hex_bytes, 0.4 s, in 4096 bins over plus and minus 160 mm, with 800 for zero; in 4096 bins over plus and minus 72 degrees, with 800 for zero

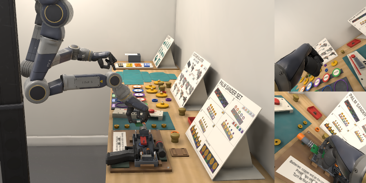R 12 547 1419, 0 100 0, 98 0 18, 5, tips 18 32 106, 18 61 108, 6 44 63, -10 41 57, -22 41 51. L -121 394 1859, 64 77 2, -77 64 -2, 0, tips 21 -44 80, 17 -47 124, 6 -44 74, -10 -40 66, -22 -39 59. Base. Camera 614, 0 27 96, 100 -1 0

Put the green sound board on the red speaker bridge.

47F8548B58057FE8B7FFF8008008008008008008008107FE7F48167F78008008008058007FD800800800FFF800800800800800800800800800800800800800800800800800800
